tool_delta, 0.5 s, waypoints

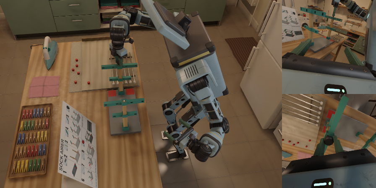R -114 1082 1187, 0 100 0, 65 0 -76, 29. L 199 1198 800, -67 1 75, 75 0 67, 110. Base. Camera 1384, 1 76 65, 100 -2 0

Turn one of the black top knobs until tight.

R500500500500501622471 L500500500 B500500500
